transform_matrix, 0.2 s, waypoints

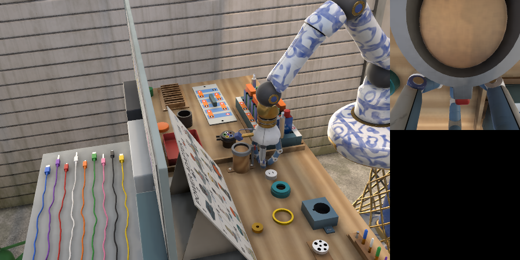R 491 94 16, 1 0 -100, -50 -87 0, 16, tips 0 -15 146, 15 9 146, -14 8 146. Base. Camera 858 1107 838, -12 -83 -54, -98 17 -5
matrix: 0.866 -0.500 0.006 0.491 -0.500 -0.866 -0.004 0.094 0.007 0.000 -1.000 0.016; gripper: 0.016; thumb: 0.000 -0.015 0.146; index: 0.015 0.009 0.146; middle: -0.014 0.008 0.146
base: 0.000 0.000 0.000

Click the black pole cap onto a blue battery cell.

matrix: 0.866 -0.500 0.006 0.491 -0.500 -0.866 -0.004 0.093 0.007 0.000 -1.000 0.026; gripper: 0.001; thumb: 0.000 -0.003 0.140; index: 0.001 0.000 0.138; middle: 0.001 -0.001 0.138
